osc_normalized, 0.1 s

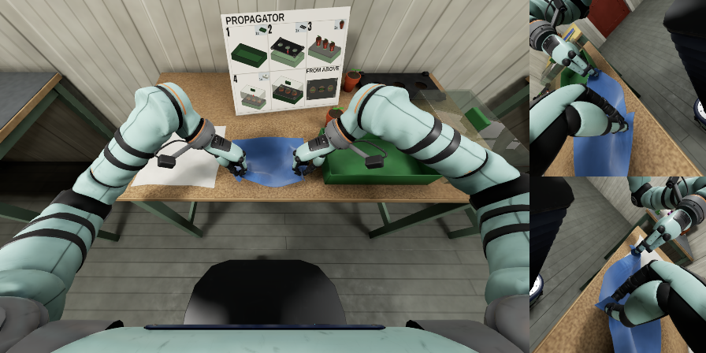R 394 -98 108, -7 0 -100, 1 100 0, 0, tips 13 36 103, 14 49 104, 5 38 53. L 394 77 108, -7 0 -100, 1 100 0, 0, tips 14 -45 103, 13 -56 105, 5 -38 55. Base. Head 0 50. Camera 165 0 495, 49 0 -87, 0 -100 0

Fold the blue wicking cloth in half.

[-0.018, -0.001, 0.066, -0.001, 0.009, 0.014, 1.00, 0.000, 0.000, 0.000, 0.000, 0.000, 0.000, 0.000, 0.000, 0.000, -0.021, -0.004, 0.063, 0.001, 0.022, 0.006, 1.00, 0.000, 0.000, 0.000, 0.000, 0.000, 0.000, 0.000, 0.000, 0.000, 0.000, 0.000, 0.000, 0.000, 0.000]
